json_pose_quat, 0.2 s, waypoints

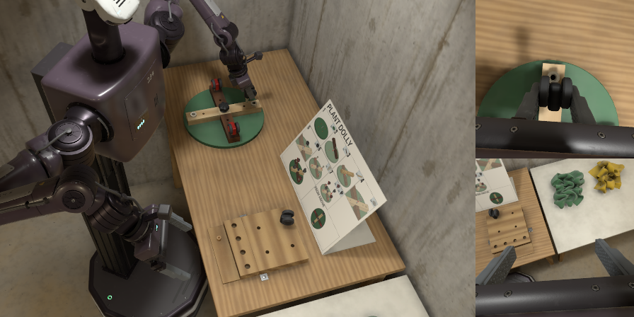R 390 -312 445, 60 24 -76, 41 -91 3, 110. L 240 530 121, 29 22 -93, 61 -79 0, 37. Base. Camera 650 -731 1393, -21 58 -79, 93 37 3
{"right": {"position": [0.390, -0.312, 0.445], "rotation": [0.058, -0.916, -0.200, -0.342], "gripper": 0.110}, "left": {"position": [0.240, 0.530, 0.121], "rotation": [0.059, -0.929, -0.319, -0.179], "gripper": 0.037}, "base": [0.000, 0.000, 0.000]}

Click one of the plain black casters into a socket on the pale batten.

{"right": {"position": [0.391, -0.312, 0.444]}, "left": {"position": [0.241, 0.534, 0.118], "rotation": [0.059, -0.929, -0.319, -0.178], "gripper": 0.028}}
